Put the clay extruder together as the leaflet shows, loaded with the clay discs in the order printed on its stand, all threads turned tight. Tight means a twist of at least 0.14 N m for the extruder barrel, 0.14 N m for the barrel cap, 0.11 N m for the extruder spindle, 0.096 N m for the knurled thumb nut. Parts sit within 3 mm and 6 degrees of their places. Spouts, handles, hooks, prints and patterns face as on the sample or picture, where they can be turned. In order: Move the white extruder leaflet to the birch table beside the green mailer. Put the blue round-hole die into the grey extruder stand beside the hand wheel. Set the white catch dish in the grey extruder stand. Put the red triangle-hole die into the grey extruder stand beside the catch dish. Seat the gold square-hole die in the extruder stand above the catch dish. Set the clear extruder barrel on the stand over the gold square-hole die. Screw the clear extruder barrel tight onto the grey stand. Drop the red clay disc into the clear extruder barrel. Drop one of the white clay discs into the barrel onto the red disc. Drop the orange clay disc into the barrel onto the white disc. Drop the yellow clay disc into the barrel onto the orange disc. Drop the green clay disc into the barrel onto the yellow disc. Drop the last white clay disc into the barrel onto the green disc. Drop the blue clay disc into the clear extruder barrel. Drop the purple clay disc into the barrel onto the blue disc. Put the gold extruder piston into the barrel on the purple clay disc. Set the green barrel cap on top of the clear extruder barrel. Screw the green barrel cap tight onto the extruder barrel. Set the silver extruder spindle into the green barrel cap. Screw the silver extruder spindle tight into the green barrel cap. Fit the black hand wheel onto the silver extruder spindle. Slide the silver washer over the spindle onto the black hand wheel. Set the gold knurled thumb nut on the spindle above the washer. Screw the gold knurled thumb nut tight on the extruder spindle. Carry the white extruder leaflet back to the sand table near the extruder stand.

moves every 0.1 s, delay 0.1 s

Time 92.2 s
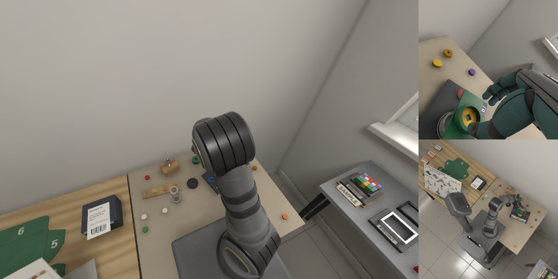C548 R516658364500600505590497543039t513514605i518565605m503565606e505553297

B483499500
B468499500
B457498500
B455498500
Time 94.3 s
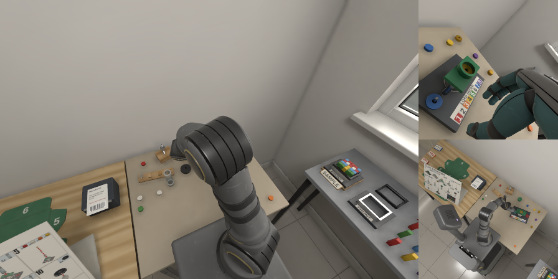C548 R493655359500600505581497559041t513513605i518566605m503566606e502553293

R435494487500482499500
R435494486500482500500
R437495487499483500500
R442496488499485500500
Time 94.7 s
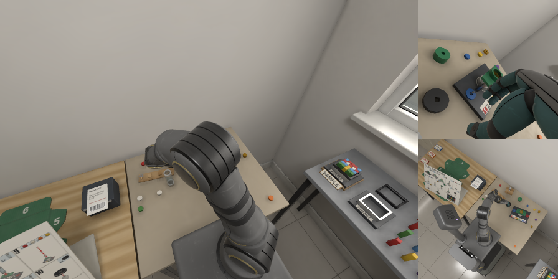C548 R471653354500600505567496575041t513513605i518566605m503566606e498554291

R453498490499489500500
R466499493
R480499496500497501500
hold
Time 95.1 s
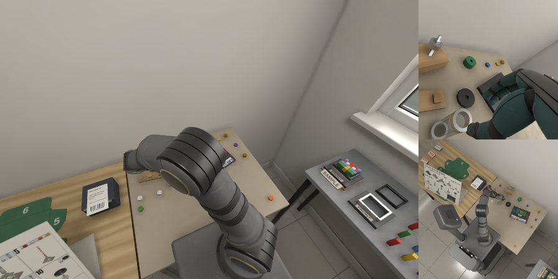C548 R455652351500600504557497582041t513513605i518566605m503566606e492556291

hold
hold
hold
R501505500
R501511500
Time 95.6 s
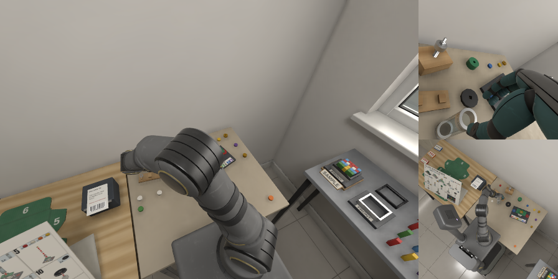C548 R454652351499600504556497582041t513513605i518566605m503566606e491557291

R500519500
R500523500
R500522500
R501518500
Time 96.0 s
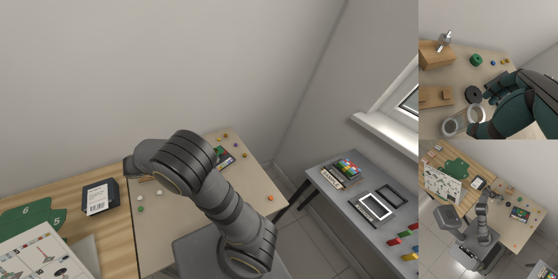C548 R453659350500600504556497582041t513513605i518566605m503566606e489559292

R501511501
R501505501500500500500
hold
hold
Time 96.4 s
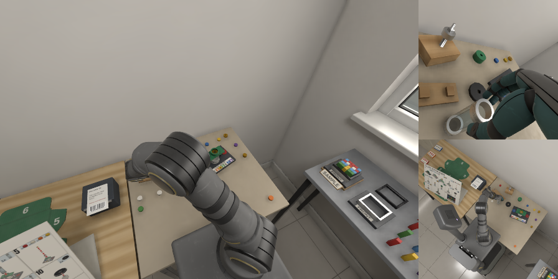C548 R454662350500600504557497582041t513513605i518566605m503566606e486561293

hold
Rt500505500i500495500m500494500
hold
Rt500505500i500495500m500494500
R500499500t500505500i500495500m500494500
R500499500500499500500i500495500m500494500
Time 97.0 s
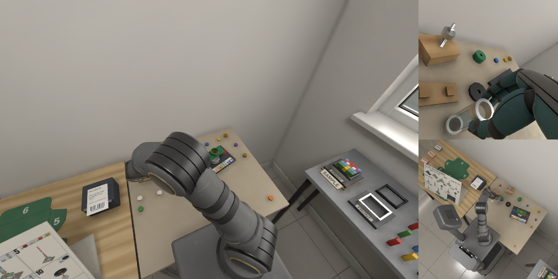C548 R454662350500600504557497582031t513517605i518561605m503561606e486561293

Rt499502500i500494500m500494500
R501499501t500504499i500497499m500498499
R501498501t501513497i500494498m500497498
R502493502t502520494i500491497m501496497
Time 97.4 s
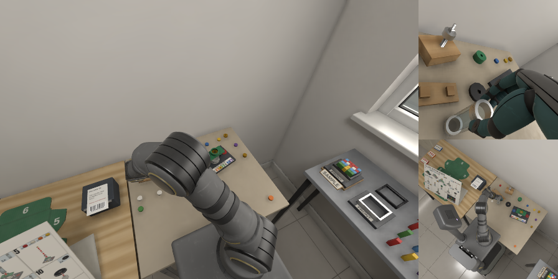C548 R453662350500600504556497583027t513517605i518557606m503556606e486561293

R504485502t501520494i499489497m501494498
R511476507t501520495i499488497m501493498
R519468513500499500500t501519495
R532465521m500492497
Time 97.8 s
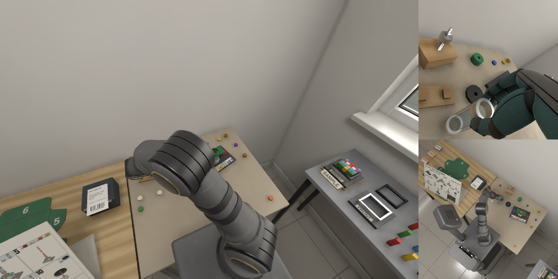C548 R455658351500600504556497583024t513520604i518558605m504557605e489559292

R543465527500498500500
R551469532
R555473535
R557478537500499500500
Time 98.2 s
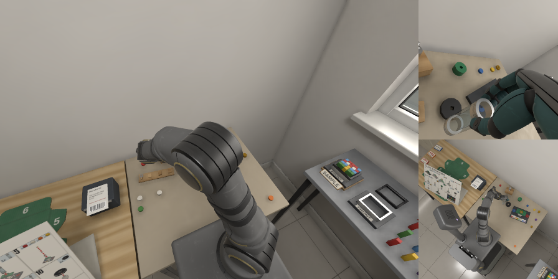C548 R467647359499600504554497584024t513520604i518558605m503557605e500553291

R558481537500498500500
R558485537
R558488537
R553492534500499499500
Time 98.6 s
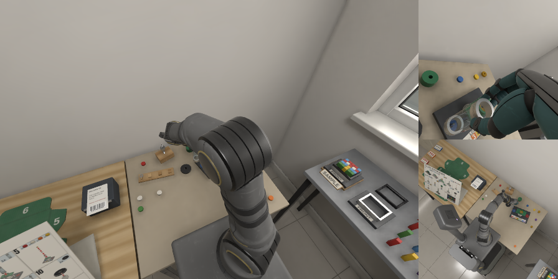C548 R486640371499600504553497585024t513520604i518558605m503557605e509550290

R546495529
R534500522500499500500
R523503515
R513503509
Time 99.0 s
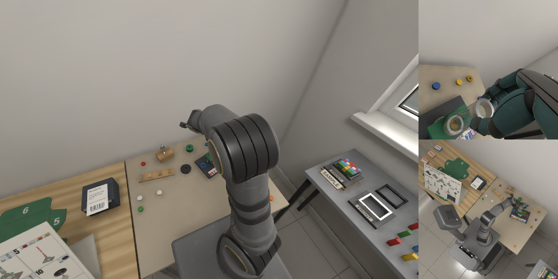C548 R503638381500600503552497585024t513520604i518558605m503557605e511550293

R506502504
hold
hold
hold
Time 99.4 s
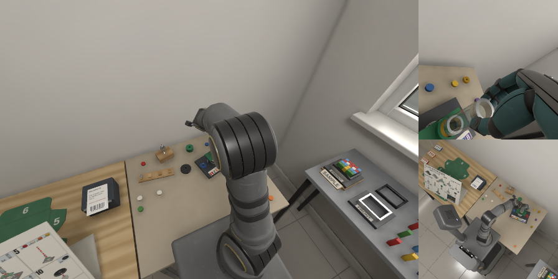C548 R506639384499600504552497586024t513520604i518558605m503557605e511550294

R501501502498500501500
R502503503496500502500
R503505505494500503500
R502506505494500504500
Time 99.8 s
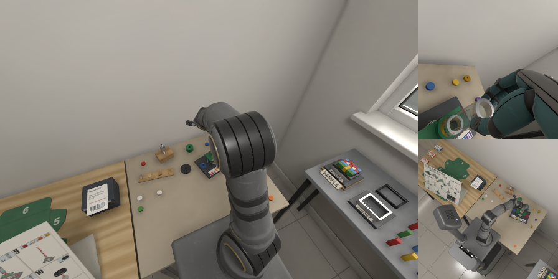C548 R506640384498600501552500586024t513520604i518558605m503557605e511551295

R502506504495500504500
R502505504
R502503504
R502502504
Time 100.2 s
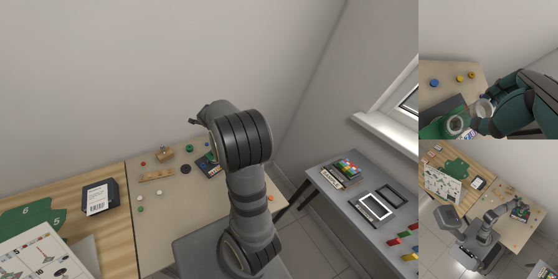C548 R507642385494600496552507585024t513520604i518558605m503557605e511552298

R502501503
R501501502502500499500
R500500499504500497500
R497501495505500496500
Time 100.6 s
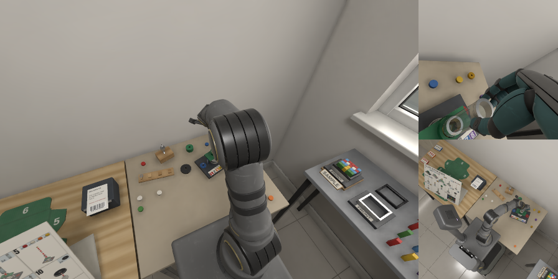C548 R507643386495600497552506585024t513520604i518558605m503557605e511552299

R496501493506500496500
R495502492505500497500
R497501495504500498500
hold
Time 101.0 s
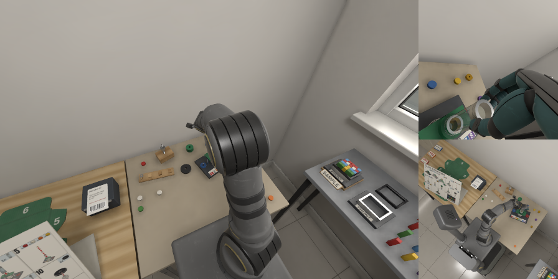C548 R506643384499600503552498586024t513519605i518556605m503556605e510551297

hold
hold
hold
R500500500500509500500t501519494i499488496
R500501500500521500500
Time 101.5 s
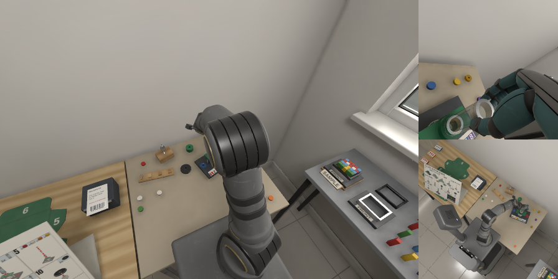C548 R506643384499600504552497586024t513520605i518557605m503556605e509551296

R500501500500536500500
R500500501500548499500
R500500501500555499500
R500500501500558500500
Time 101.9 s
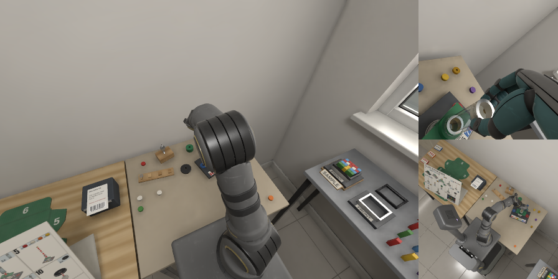C548 R506643384501600504578497563024t513520604i518557605m503556605e504554300

R500501500500559500500
R500501500500559500500
R500501500500559500500
R500500500500557500500
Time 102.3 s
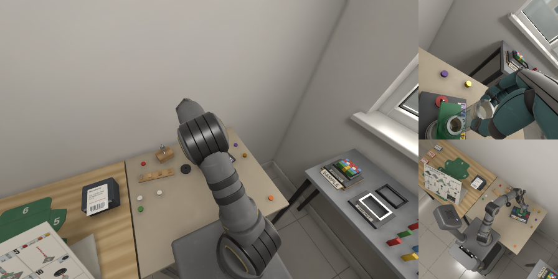C548 R506643384503600503600497498024t512520604i518557605m503557605e495565311

R500500500499549500500
R500501500499538500500
R500500500500523500500
R500500501500511500500
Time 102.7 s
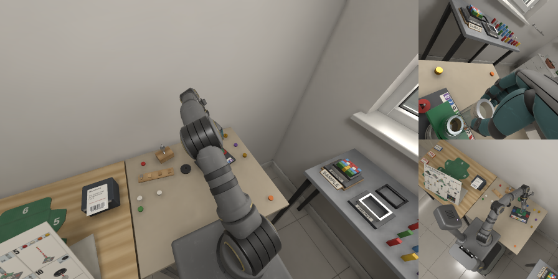C548 R506643383505600500582496442024t512520604i518557605m503557605e495577322

hold
R500500501500501501500
hold
Rt503518495m501492497
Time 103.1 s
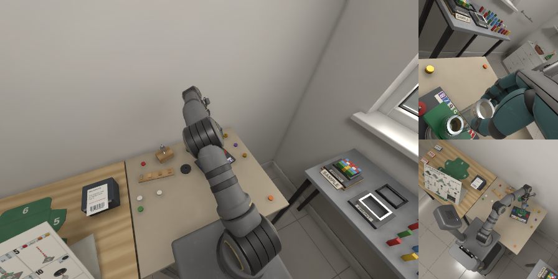C548 R506643384504600500575496434024t512520604i518557605m503557605e495579324

Rt501509498i500493498m500496498
R500501500500499500500t499500500i500499500m500499500
R500501501500498500500t500499500i500501500m500501500
Rt500498500i500501500m500501500
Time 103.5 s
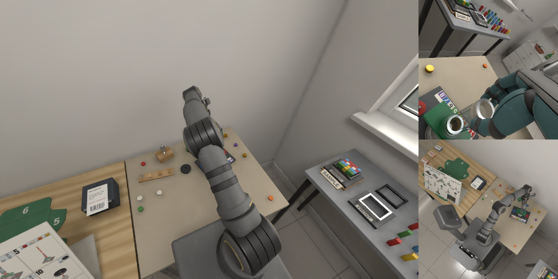C548 R506643384504600500575497434026t512519604i518558605m503558605e496579324

R501500501500493500500t500498500i500502500m500502500
R501500500500484500500t500497500i499502500m500503500
R501500500500469500500t500495500i499506500m500507500
R500499500500452500500i500504500m501506500
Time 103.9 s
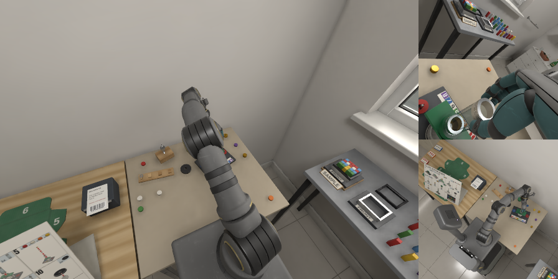C548 R506643384504600500582497443032t512517604i518561605m503561605e495577323

R500499500500440500500m501503500
R500498499500434500500t500499500
R500499499500432500500
R499499499500432500500
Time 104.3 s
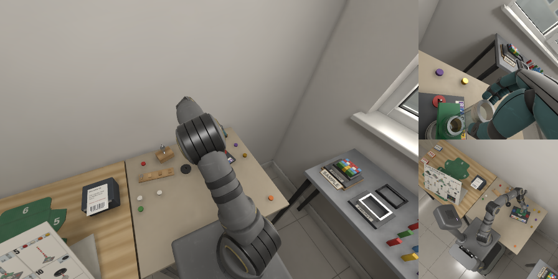C548 R506643384503600503600497508039t512513604i518565605m504565605e495565311

R499500499500432500500
R499500499500432500500
R499500498500436501500
R499500499500443501500
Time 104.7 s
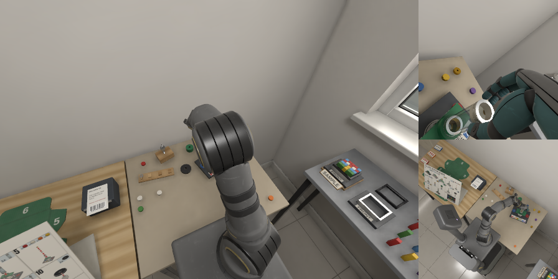C548 R506643384501600504564497577039t512513604i518565605m504565605e504554299

R499500499500450501500
R500500500500458501500
R501499501501466501500
R502499502501472500500
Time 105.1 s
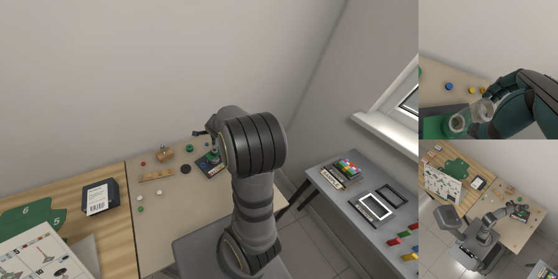C548 R505643383498600502511498599039t512513604i518565605m504565605e515550294

R501499502501475500500
R501500501501477500500
R501499501501477500500e533504506
R500499501500471500500
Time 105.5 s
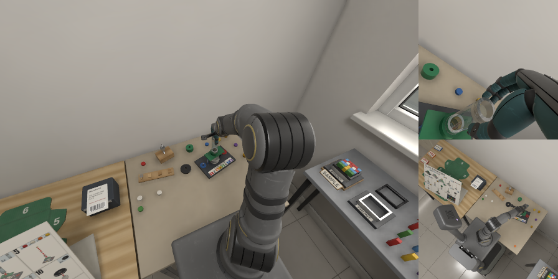C548 R506644383497600502482497598039t512513604i518565605m504565605e525550296

R500499501500462501500e549513513
R500497502500454501500
R500496502501445502500
R500497502501439501500
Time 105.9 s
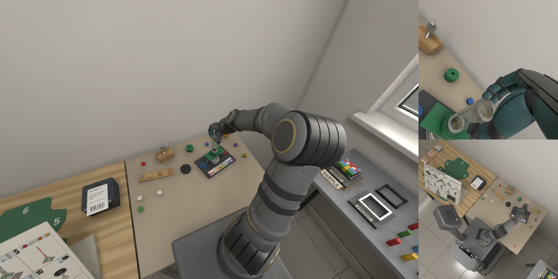C548 R505644383497600500442498581039t512513604i518565605m504565605e539553300

R501499501501434501500
R502500501500432501500
R502501500500432500500
R502501500500432500500
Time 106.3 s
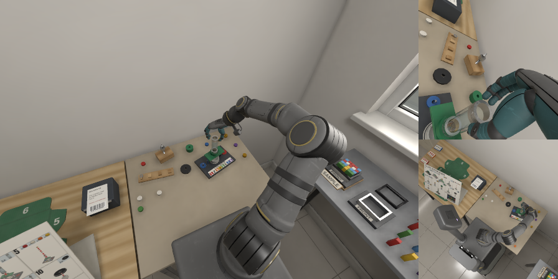C548 R505643384496600499402496518039t512513604i518565605m504565605e554567311

R501501500500433500500
R501501500499434499500
R500501499499443499500
R500500499499454499500
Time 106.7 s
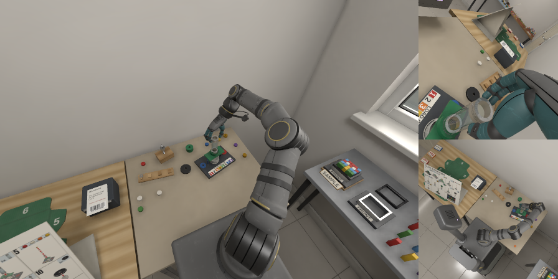C548 R506643383498600497418496443039t512513604i518565605m504565605e549582327

R500499499500471499500
hold
hold
hold
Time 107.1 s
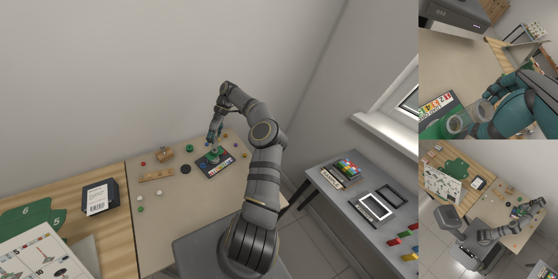C548 R506643383500600496441497419039t512513604i518565605m504565605e540589333

hold
R499500500500500500500
hold
R498500500
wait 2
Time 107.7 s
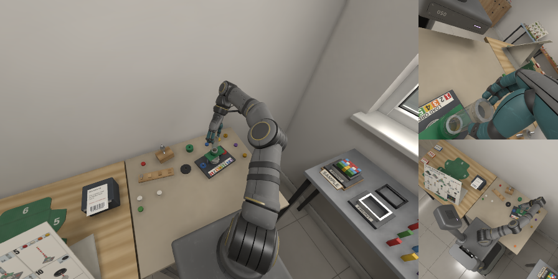C548 R506643383500600496441497419039t512513604i518565605m504565605e540589334

hold
Rt500502500i500498500m500498500
Rt500505500i500495500m500495500
R500500500500501500500i500495500m500495500
Rt500505500i500495500m500495500
